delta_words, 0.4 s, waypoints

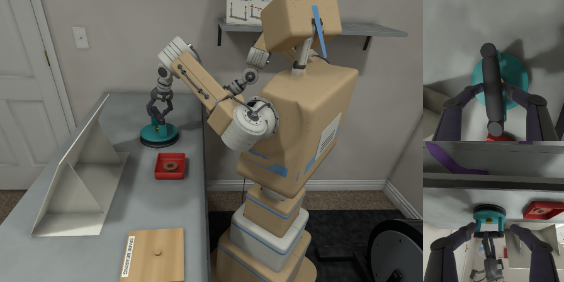R 6 506 1022, -71 71 -3, 4 0 -100, 60, tips 0 -38 146, 0 38 147. L -216 534 1032, -25 94 21, 92 16 36, 26, tips 0 20 144, 0 -22 146. Base. Camera 653, 2 54 84, 100 -4 0

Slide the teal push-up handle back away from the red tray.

R right 0 open 1t500499500i500500500 L left 28 up 1 away 24 tipaway 1 cw 13 close 15t500468483i500548470 B500500500
